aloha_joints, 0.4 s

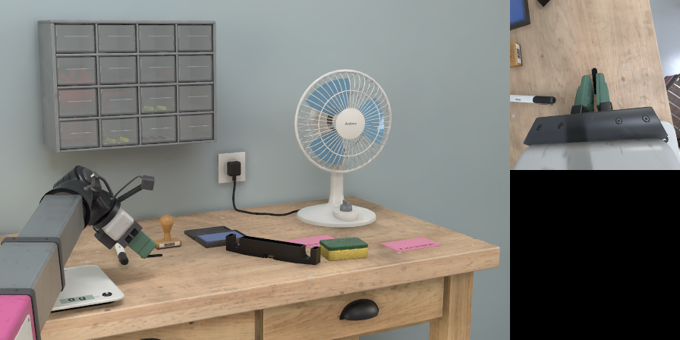R joints -19 101 147 169 -40 -80 -115, 829 177 950, 50 -50 -71, -72 -69 -3, 8. Camera -470 -501 1373, 93 32 -18, 32 -95 0
[-0.324, 1.759, 0.147, 0.169, -0.696, -1.388, -2.001, 0.09]

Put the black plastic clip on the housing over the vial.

[-0.182, 1.795, 0.195, 0.217, -0.403, -1.504, -1.829, 0.07]
